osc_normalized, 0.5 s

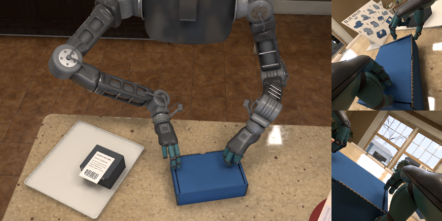R 484 -25 84, 50 15 -85, 82 25 52, 62, tips 16 7 124, 23 85 125, 6 84 126, -10 41 66. L 463 184 90, 5 -4 -100, -70 72 -7, 17, tips 14 -32 124, 24 -64 125, 6 -65 125, -10 -40 66. Base. Camera 1222 31 1150, -67 -7 -74, -8 100 -2

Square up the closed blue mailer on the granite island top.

[0.386, 0.076, -0.003, 0.012, -0.012, 0.519, -0.22, 0.000, 0.006, 0.000, 0.000, 0.000, 0.000, 0.000, 0.000, 0.000, 0.000, 0.000, 0.000, -0.287, -0.207, -0.003, 0.003, -0.002, -0.082, 0.50, 0.002, 0.010, -0.001, 0.000, 0.000, 0.000, 0.000, 0.000, 0.000, 0.000, 0.000, 0.000, 0.000, 0.000, 0.000]
